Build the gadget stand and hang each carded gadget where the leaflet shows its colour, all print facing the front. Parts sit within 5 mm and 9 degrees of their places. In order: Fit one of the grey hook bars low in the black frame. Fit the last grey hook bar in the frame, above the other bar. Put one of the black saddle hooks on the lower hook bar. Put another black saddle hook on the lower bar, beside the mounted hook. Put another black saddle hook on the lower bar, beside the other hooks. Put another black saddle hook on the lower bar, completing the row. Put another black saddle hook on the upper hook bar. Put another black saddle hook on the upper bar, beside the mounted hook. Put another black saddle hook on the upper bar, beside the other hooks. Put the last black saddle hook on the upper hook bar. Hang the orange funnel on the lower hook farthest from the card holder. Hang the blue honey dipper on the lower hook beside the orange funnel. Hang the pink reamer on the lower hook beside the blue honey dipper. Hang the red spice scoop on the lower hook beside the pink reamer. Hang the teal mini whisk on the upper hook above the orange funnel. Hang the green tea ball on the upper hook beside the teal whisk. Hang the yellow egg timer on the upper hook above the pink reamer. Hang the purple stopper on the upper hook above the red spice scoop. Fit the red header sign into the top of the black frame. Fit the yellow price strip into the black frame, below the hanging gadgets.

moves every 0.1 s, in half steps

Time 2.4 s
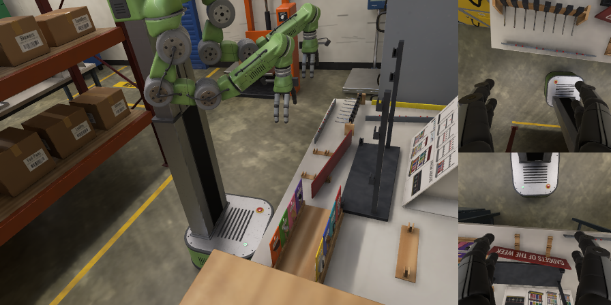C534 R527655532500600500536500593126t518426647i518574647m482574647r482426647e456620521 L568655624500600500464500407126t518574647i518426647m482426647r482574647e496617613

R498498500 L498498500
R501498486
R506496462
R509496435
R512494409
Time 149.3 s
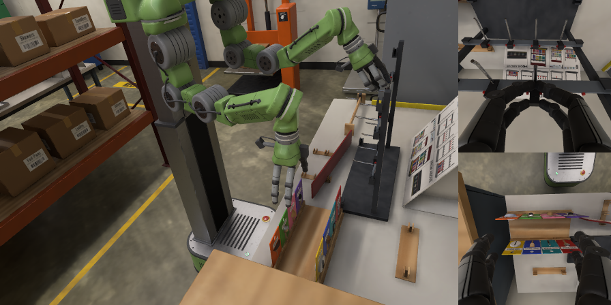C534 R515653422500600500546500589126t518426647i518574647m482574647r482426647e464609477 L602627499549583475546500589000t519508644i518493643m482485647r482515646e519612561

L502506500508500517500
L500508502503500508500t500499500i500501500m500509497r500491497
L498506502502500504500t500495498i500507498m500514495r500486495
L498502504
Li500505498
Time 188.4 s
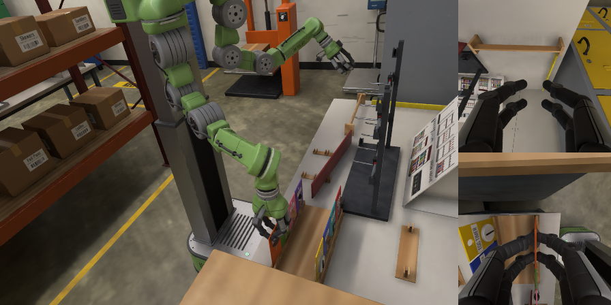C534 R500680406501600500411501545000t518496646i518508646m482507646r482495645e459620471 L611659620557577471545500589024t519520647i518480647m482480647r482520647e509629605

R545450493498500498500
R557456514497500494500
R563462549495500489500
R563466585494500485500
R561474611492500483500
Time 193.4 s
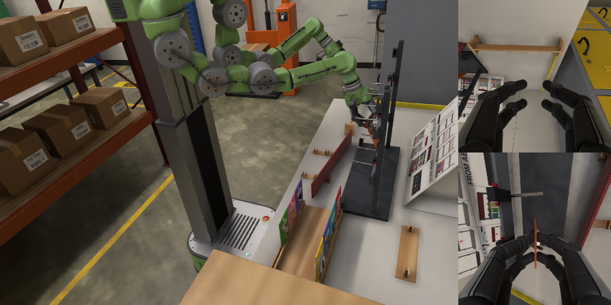C534 R603675522537591481418541539000t518496646i518508646m482507646r482495645e505613518 L612659621557577471545500589024t519520647i518480647m482480647r482520647e508629605

R517504490492500483500
R515504492495500489500
R507502495
hold
R496498500500500498500
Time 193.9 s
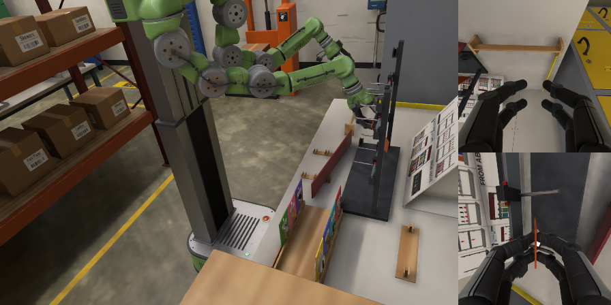C534 R607676520544587478421549538000t518496646i518508646m482507646r482495645e504615518 L612659621557577471545500589024t519520647i518480647m482480647r482520647e508629605

hold
Rt500527482i500460469m500461470r500536474
hold
Rt500521488i500467479m500469480r500528482
Rt500508496i500488495m500488495r500511495
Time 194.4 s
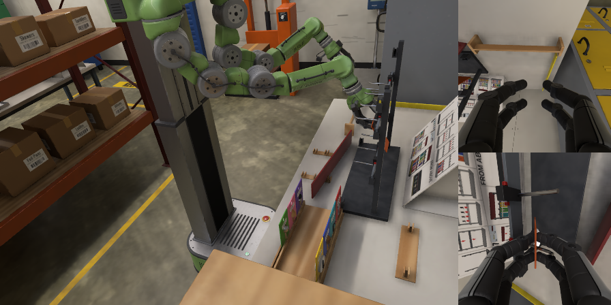C534 R607676520544587478422549538000t518496646i518508646m482507646r482495645e504615518 L612659621557577471545500589024t519520647i518480647m482480647r482520647e508629605

Rt500499500i500501500m500501500r500500501
Rt500499500i500501500m500501500r500499500
Rt500499500i500501500m500501500r500499500
Rt500499499i500501499m500501499r500498499
Rt500494499i500505499m500505499r500495499
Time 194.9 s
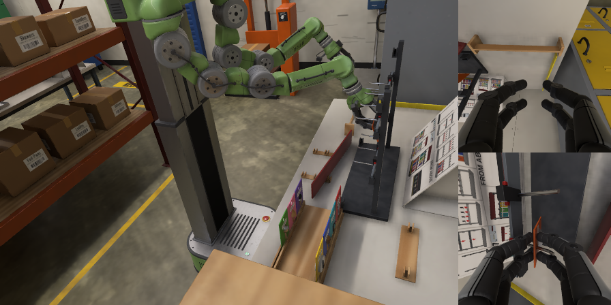C534 R607676520544587478422549538002t518493647i518511646m482510646r482492646e504615518 L612659621557577471545500589024t519520647i518480647m482480647r482520647e508629605

Rt500491500i500507500m500507500r500493500
Rm500506501
Rt500497501i500501501m500502501r500497501
hold
Rt500501500
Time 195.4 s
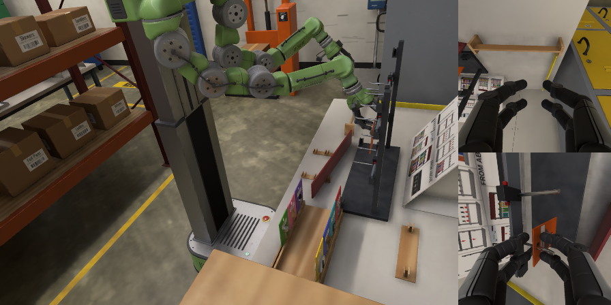C534 R607676520544587478422549538015t518485647i518516647m482516647r482485646e504615518 L612659621557577471545500589024t519520647i518480647m482480647r482520647e508629605

hold
hold
R488482503t500497500i500503500m500503500r500497500
R475466509
R458466520r500497500e467508507 Le502502500
R441472524
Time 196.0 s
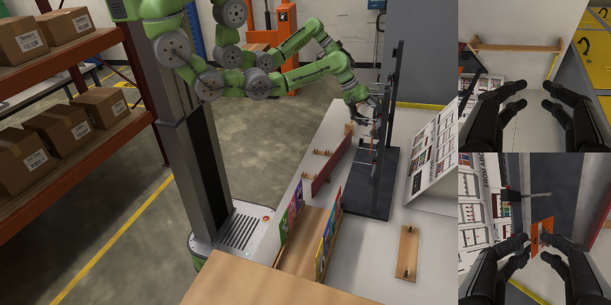C534 R602671522545587478422550538019t518482647i518517647m482518647r482483647e499617518 L612659621557577471545500589024t519520647i518480647m482480647r482520647e508629605

R426478518500500502500
R420484500501500506500
R424486460503502508500
R428488422505502513500
R428490400506500515500
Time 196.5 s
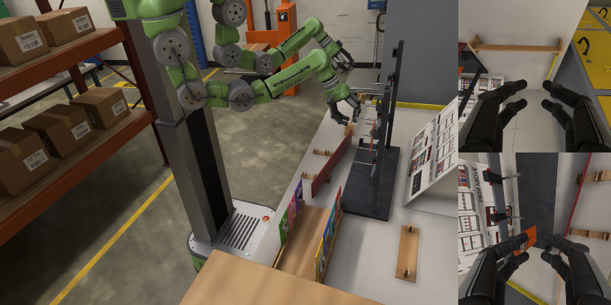C534 R583666517540589480420545539020t518482647i518518647m482518647r482482647e483624513 L611659621557577471545500589024t519520647i518480647m482480647r482520647e509629605

R427490392508500515500
R429492388506502517500
R433494386504502517500
R436496385506502515500
R440496381506502515500
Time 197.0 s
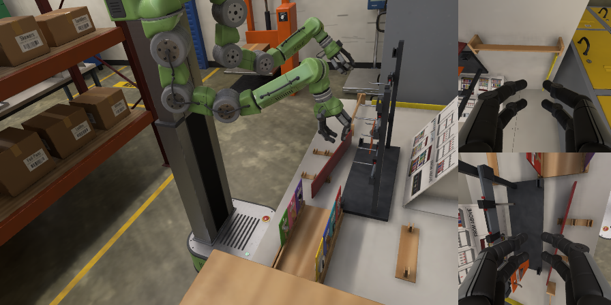C534 R564664487529595486415532542020t518482647i518518647m482518647r482482647e472626502 L611659621557577471545500589024t519520647i518480647m482480647r482520647e509629605

R444498378505502515500
R449502376505500513500
R451502374505500513500
R453500374505502513500
R455502377505502513500
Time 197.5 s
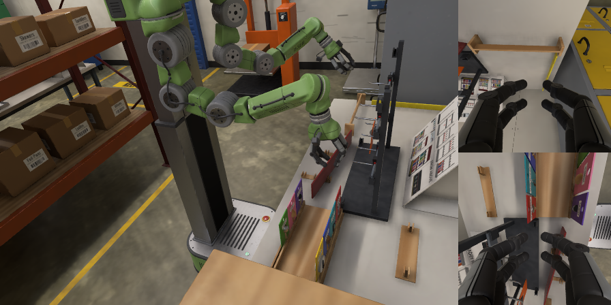C534 R551665455517598492412519544020t518482647i518518647m482518647r482482647e471622490 L612659621557577471545500589024t519520647i518480647m482480647r482520647e509629605

R457502377505500513500
R461502375505500513500
R463502375505502513500
R466502384505502513500
R471502396503500510500
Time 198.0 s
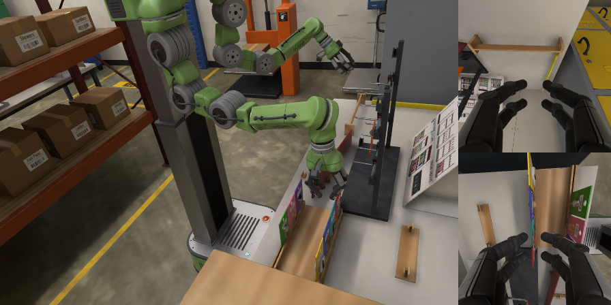C534 R540666422506600498411506545020t518482647i518518647m482518647r482482647e478614472 L612659620557577471545500589024t519520647i518480647m482480647r482520647e509629605

R476508419501500508500
R484516444501500506500
R491526469500500504500
R494532483
R497534494
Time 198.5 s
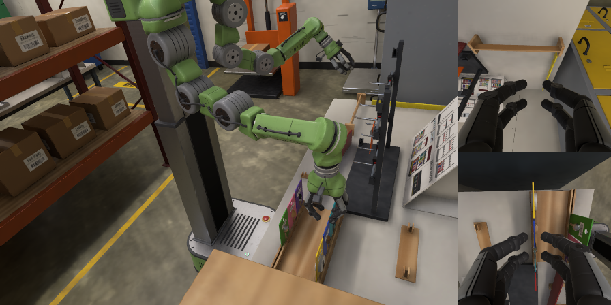C534 R536672408500600500411500545020t518482647i518518647m482518647r482482647e481611462 L611659620557577471545500589024t519520647i518480647m482480647r482520647e509629605

R498530498
R498518502
hold
hold
Re504486496
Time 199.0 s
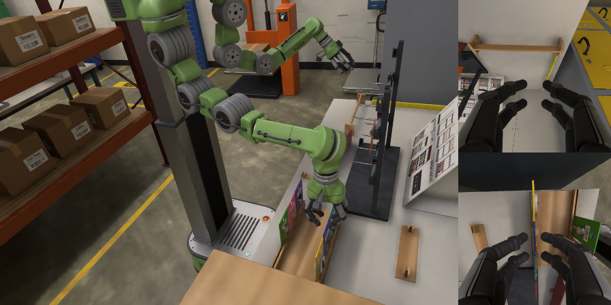C534 R536676407500600500411500545020t518482647i518518647m482518647r482482647e481613462 L611659620557577471545500589024t519520647i518480647m482480647r482520647e509629605

hold
hold
hold
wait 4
R500516502
R500532504502502500500
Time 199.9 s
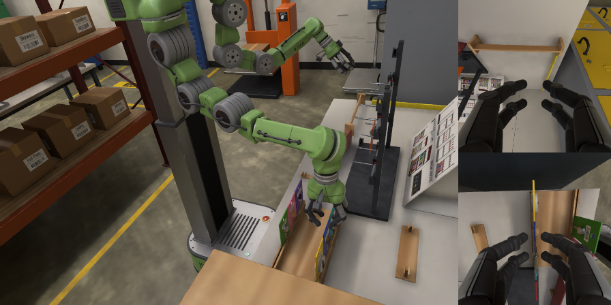C534 R536677408500600500411500545020t518482647i518518647m482518647r482482647e481612462 L611659620557577471545500589024t519520647i518480647m482480647r482520647e509629605

R500534504
R500528502500500500500
R498526502
R496520500
R496510500
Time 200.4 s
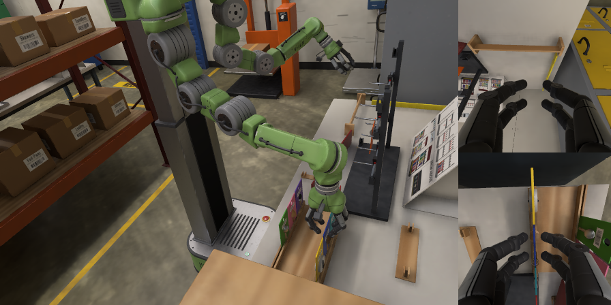C534 R537686408500600501411499546020t518482647i518518647m482518647r482482647e482615462 L612659620557577471545500589024t519520647i518480647m482480647r482520647e509629605

R498502502
hold
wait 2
Rt500505500i500495500m500495500r500505500
hold
Rt500505500i500495500m500495500r500505500
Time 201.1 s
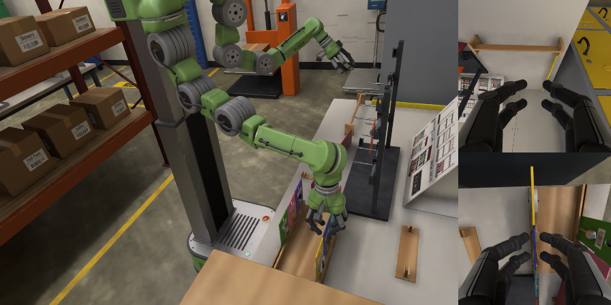C534 R537686408500600500411500546013t518486647i518515647m482515647r482485647e482615462 L611659620557577471545500589024t519520647i518480647m482480647r482520647e509629605

Rt500505500i500494500m500495500r500505500
Rt500505500i500495500m500495500r500505500
Rt500505500i500494500m500495500r500505500
Rt500505500i500494500m500495500r500505500
Rt500505500i500495500m500495500r500505500
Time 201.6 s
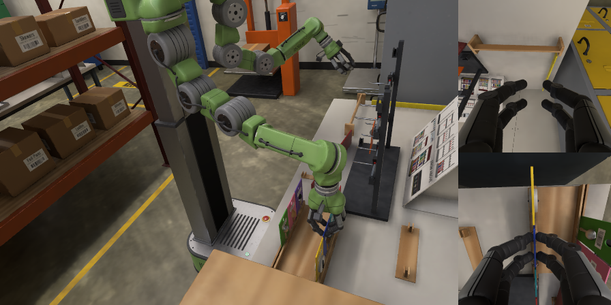C534 R537686408500600500411500546001t518492647i518509647m482509647r482491647e482615462 L611659620557577471545500589024t519520647i518480647m482480647r482520647e509629605

Rt500506497i500491495m500491496r500509496
R498500500t500517490i500474485m500475486r500524486
Rt500527482i500462472m500463473r500537473
Rt500529480i500460469m500461470r500539470
Rt500528481r500538471
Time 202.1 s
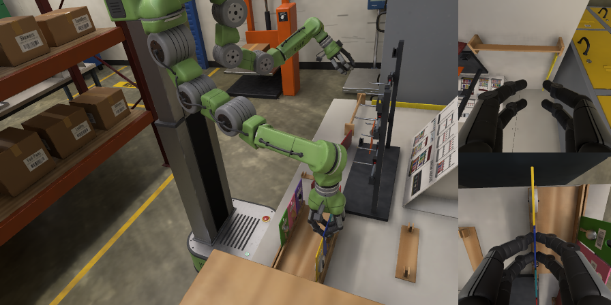C534 R537686408500600501411500546000t518495646i518507646m482506646r482494646e482615462 L612659620557577471545500589024t519520647i518480647m482480647r482520647e509629605

Rm500462471
hold
hold
R498478502
R494458503
R479450510
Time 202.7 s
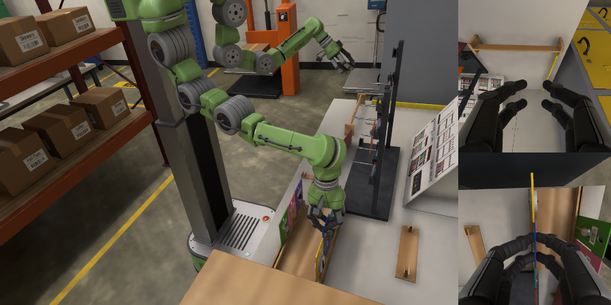C534 R536681408500600500411500546000t519495646i518507646m482506646r482494646e481614462 L612659620557577471545500589024t519520647i518480647m482480647r482520647e509629605

R463452522
R457452544498500498500
R463456568497500494500
R480464598495500489500
R500470619495500487500
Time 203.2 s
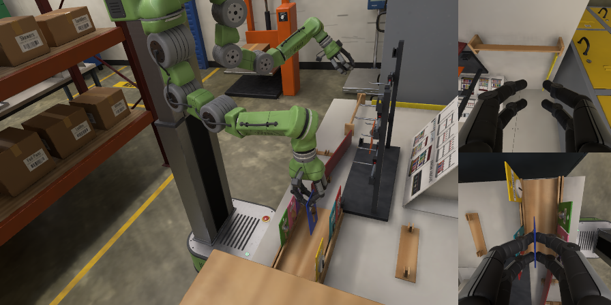C534 R529669426507600496411508546000t519495646i518507646m482506646r482494646e469619477 L611659620557577471545500589024t519520647i518480647m482480647r482520647e509629605

R517476626495500487500
R533482626497500490500
R550492622
R562498615500498498500
R567502612
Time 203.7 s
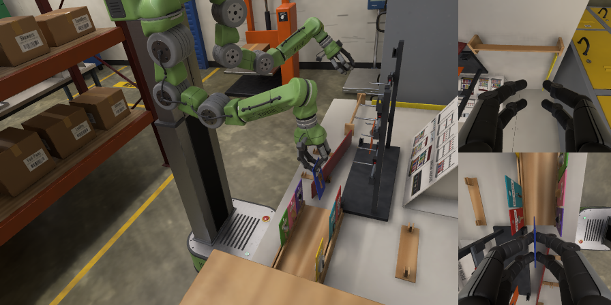C534 R541666458514599492412516545000t519495646i518507646m482506646r482494646e464624492 L612659621557577471545500589024t519520647i518480647m482480647r482520647e509629605

R569502612
R569502614
R569502614502500498500
R571506612500500496500
R571508610499500492500
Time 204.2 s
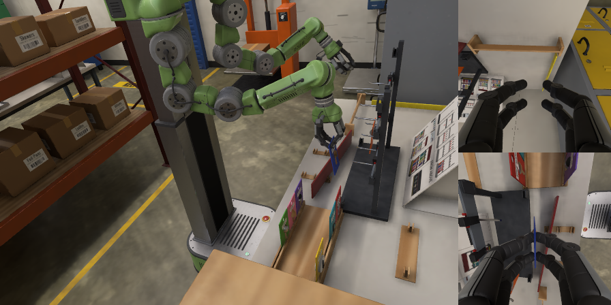C534 R561667488514599491412517545000t519495646i518507646m482506646r482494646e476623500 L612659621557577471545500589024t519520647i518480647m482480647r482520647e509629605

R570514604497500488500
R566518595496500483500
R558518578494500483500
R550514558495498485500
R543512531497498490500
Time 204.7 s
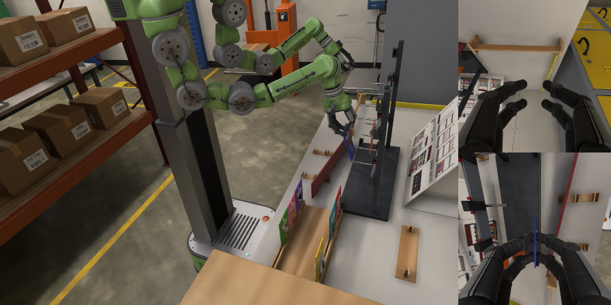C534 R578671509525596487414529543000t519495646i518507646m482506646r482494646e486624509 L612659621557577471545500589024t519520647i518480647m482480647r482520647e508629605

R539510510499500492500
R535508496
R529504489
R515502490
R502500496
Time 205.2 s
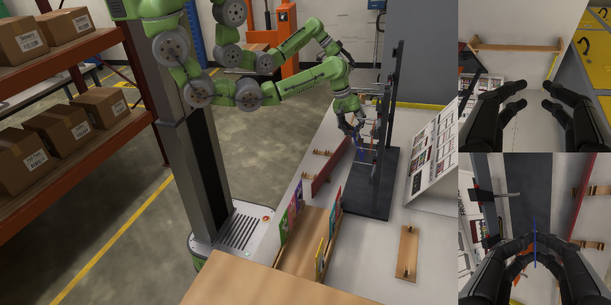C534 R586674508527595486415530543000t519495646i518507646m482506646r482494646e492622509 L612659621557577471545500589024t519520647i518480647m482480647r482520647e508629605

hold
hold
hold
hold
hold
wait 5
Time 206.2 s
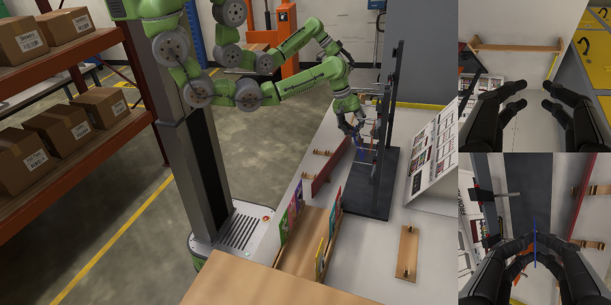C534 R586673508528595486415531543000t519495646i518507646m482506646r482494646e492622509 L612659621557577471545500589024t519520647i518480647m482480647r482520647e508629605

R496498498
hold
hold
hold
R504498496500498500500
R511500493
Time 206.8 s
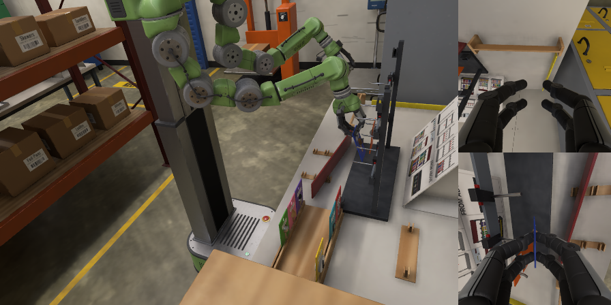C534 R586673508528595486415531543000t519495646i518507646m482506646r482494646e492622509 L612659621557577471545500589024t519520647i518480647m482480647r482520647e508629605

R513500489500498502500
R511502489
R513500491498498498500
R513502491498500496500
R515504490495500489500
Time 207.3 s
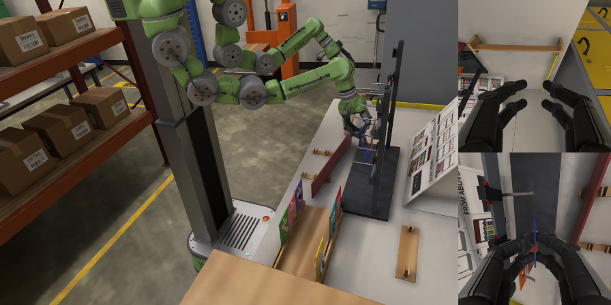C534 R591674505528595486414531541000t519495646i518507646m482506646r482494646e496620508 L612659621557577471545500589024t519520647i518480647m482480647r482520647e508629605

R517504490492500483500
R517504490490500479500
R519502488490500479500
R515504490494500483500
R513504491497500490500
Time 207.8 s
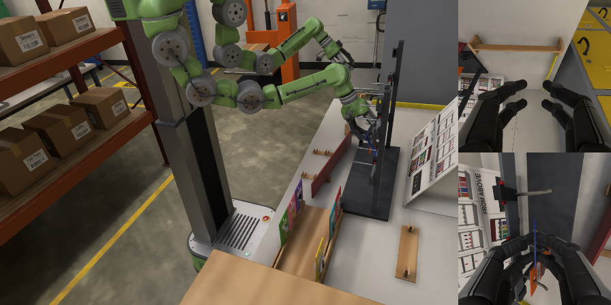C534 R596675502542588479421547538000t519495646i518507646m482506646r482494646e493624509 L611659621557577471545500589024t519520647i518480647m482480647r482520647e508629605

R507502495
R500498498498500498500
hold
R496498500
hold
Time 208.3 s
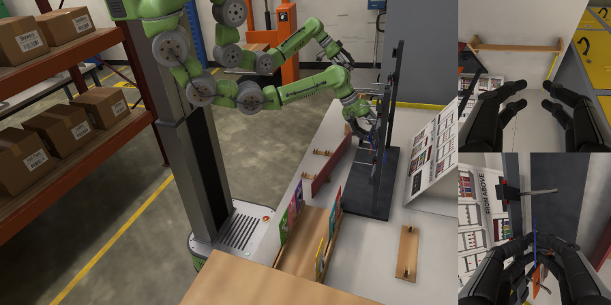C534 R598676502544587478422549538000t519495646i518507646m482506646r482494646e493624509 L612659621557577471545500589024t519520647i518480647m482480647r482520647e508629605

hold
Rt500521488i500467479m500470481r500530481
Rt500507497i500488495m500489495r500511495
R498498500t500499500i500501500m500501500r500499500
Rt500499500
Rt500499500i500502500m500501500r500499500
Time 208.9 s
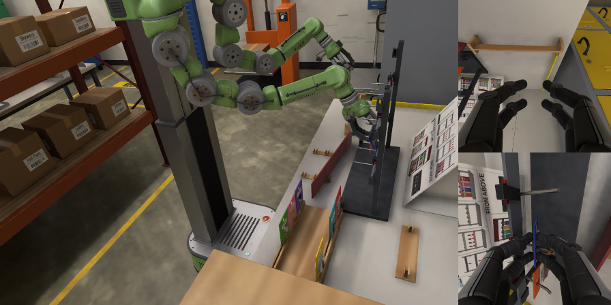C534 R598676502544587478422549538001t519492647i518509647m482509646r482492646e493624509 L612659621557577471545500589024t519520647i518480647m482480647r482520647e508629605

Rt500499499m500501499r500499499
Rt500495499i500505499m500505499r500495499
Rt500493500i500506500m500507500r500493500
Ri500505500
Rt500497501m500503501r500497501
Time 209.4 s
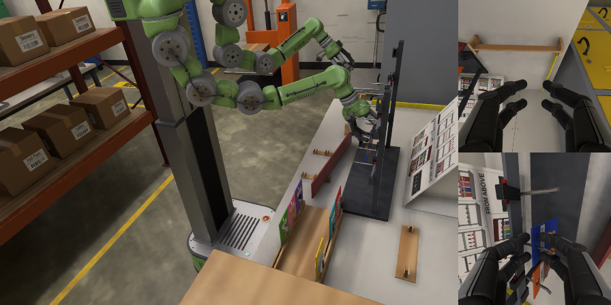C534 R598676502544587478422549538014t519485646i518515647m482515646r482485646e493624509 L612659621557577471545500589024t519520647i518480647m482480647r482520647e508629605

hold
hold
hold
R487482505t500497500i500503500m500502500r500497500
R475466509
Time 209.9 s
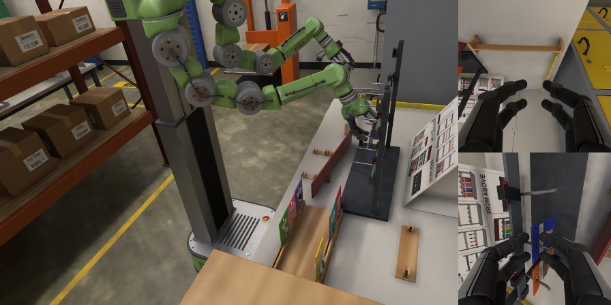C534 R596673502544587478422550538017t519483647i518516647m482516647r482484647e492624509 L612659621557577471545500589024t519520647i518480647m482480647r482520647e508629605

R456464519m500502500
R437472528
R420478518502500504500m500501500
R410480497505500511500
R406484460508502517500
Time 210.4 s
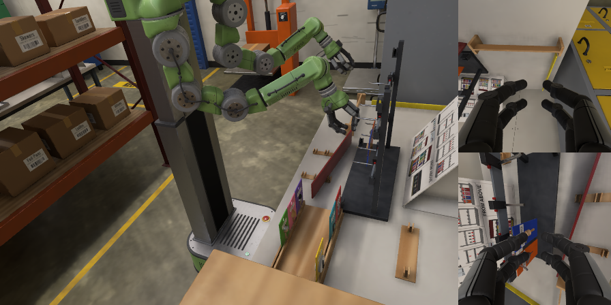C534 R577667505541589480420545539020t519482647i518518647m482518647r482482647e478629509 L611659621557577471545500589024t519520647i518480647m482480647r482520647e509629605

R405486426510502523500
R407486408511502525500
R408486400511500525500
R410488398511500525500
R410488396509502525500
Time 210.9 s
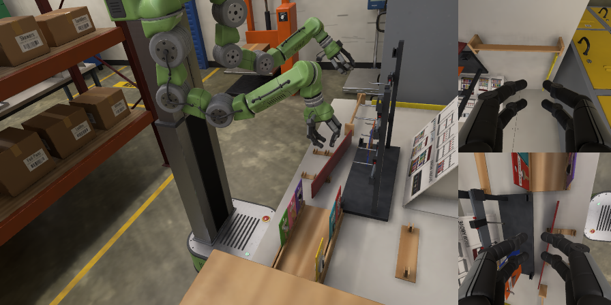C534 R552663481521597490413524543020t519482647i518518647m482518647r482482647e467628500 L612659621557577471545500589024t519520647i518480647m482480647r482520647e509629605

R410492396510502523500
R410498396508502521500
R411502394506502517500
R410508396506500515500
R416512401505500515500
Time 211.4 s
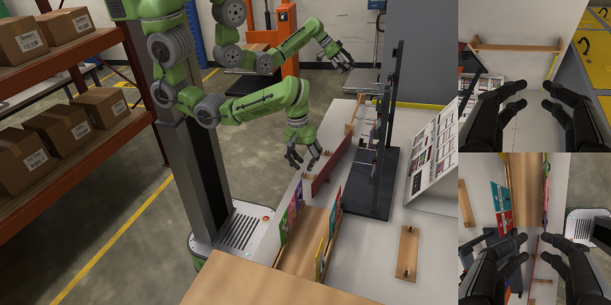C534 R529664454507600498411507545020t519482647i518518647m482518647r482482647e461624493 L611659621557577471545500589024t519520647i518480647m482480647r482520647e509629605

R425514410503502512500
R439520429503500510500
R455526451501500506500
R473530469500500504500
R486534484
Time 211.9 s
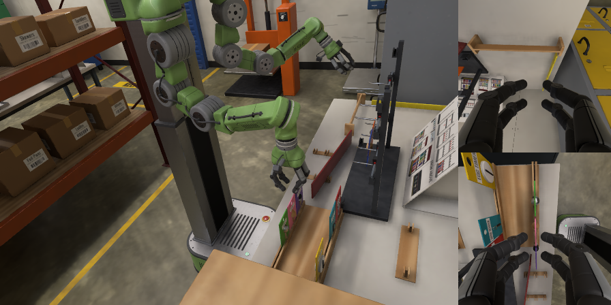C534 R517670440501600500411501545020t519482647i518518647m482518647r482482647e458623488 L611659620557577471545500589024t519520647i518480647m482480647r482520647e509629605

R493536493500500502500
R494534497
R496520500
hold
hold
hold
